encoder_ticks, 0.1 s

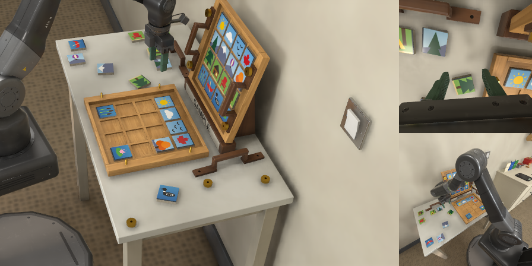R joints -17 48 77 0 56 16, 606 99 894, -1 -1 -100, 2 -100 1, 61. Torso joints 455. Base. Camera -175 -1270 2019, 43 60 -67, 85 -52 8
1853,2591,2924,2045,2682,2232,61,455,0,0,2048

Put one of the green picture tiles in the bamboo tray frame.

1813,2626,2849,2052,2720,2394,61,455,0,0,2048
